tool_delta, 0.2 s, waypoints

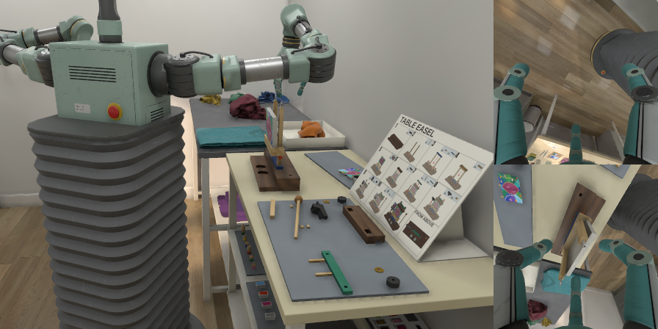R 140 239 1461, -6 100 8, -100 -6 -1, 81, tips 0 -48 147, 42 24 147, -42 24 146. L -609 290 1610, 0 100 -1, 94 0 -33, 142, tips 0 82 146, 72 -41 146, -72 -41 146. Base. Camera 571, 1 33 94, 100 -2 0

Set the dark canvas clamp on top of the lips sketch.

R562443512497497505501t500500500i500500500m500500500 L500502500t500500501i499500500m500500500
